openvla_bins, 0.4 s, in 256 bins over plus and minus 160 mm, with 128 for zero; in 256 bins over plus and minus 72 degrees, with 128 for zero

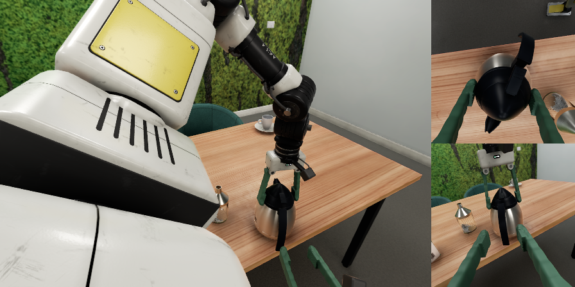R 191 259 513, -3 -28 96, 100 -1 3, 50. L 193 165 693, 0 86 51, -99 8 -14, 96. Camera 1361, 0 -86 -51

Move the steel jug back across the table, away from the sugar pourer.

128 128 128 128 128 128 103 127 125 127 128 128 128 178
